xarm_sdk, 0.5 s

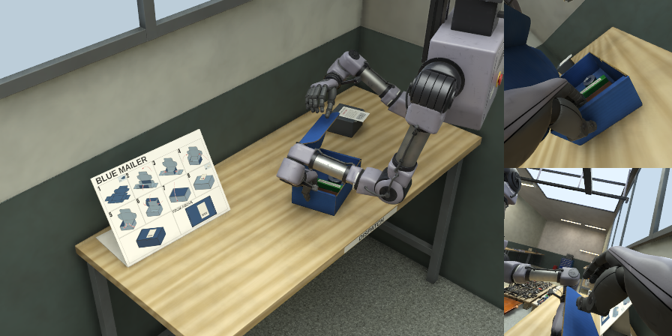R 429 -11 312, -23 74 -63, 27 67 69, 35, tips 15 23 125, 23 72 125, 5 73 125, -13 71 122, -33 72 109. L 414 123 53, 0 -14 -99, 1 99 -14, 6, tips 15 -37 124, 21 -58 126, 5 -58 125, -12 -59 122, -31 -60 109. Base. Camera -257 1810 1451, 38 -72 -58, -89 -46 -1
right.set_servo_cartesian([429.1, -10.9, 312.4, 132.1, -20.7, 179.4])
right.set_gripper_position(307)
right.move_thumb(14.8, 22.8, 124.5)
right.move_index(22.8, 72.3, 125.4)
right.move_middle(5.0, 72.8, 125.1)
right.move_ring(-12.9, 70.9, 122.0)
right.move_little(-33.4, 72.3, 109.5)
left.set_servo_cartesian([413.6, 123.2, 53.4, -171.8, 0.4, 179.5])
left.set_gripper_position(57)
left.move_thumb(15.1, -36.6, 124.2)
left.move_index(21.4, -57.7, 126.0)
left.move_middle(5.0, -58.3, 125.1)
left.move_ring(-11.8, -58.5, 122.1)
left.move_little(-30.8, -60.1, 109.3)
base.move(0.0, 0.0, 0.0)

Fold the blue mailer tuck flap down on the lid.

right.set_servo_cartesian([447.1, -105.7, 332.6, 136.1, -33.6, 167.4])
right.set_gripper_position(287)
right.move_thumb(14.9, 23.0, 124.1)
right.move_index(22.2, 70.4, 125.4)
right.move_middle(5.0, 70.8, 125.1)
right.move_ring(-13.2, 70.4, 122.1)
right.move_little(-33.0, 71.4, 109.5)
left.set_servo_cartesian([392.2, 134.5, 101.2, -171.1, -0.8, 181.1])
left.set_gripper_position(170)
left.move_thumb(15.1, -28.6, 124.0)
left.move_index(22.5, -67.2, 125.1)
left.move_middle(5.0, -65.6, 125.3)
left.move_ring(-12.9, -65.7, 122.0)
left.move_little(-32.1, -67.7, 109.3)
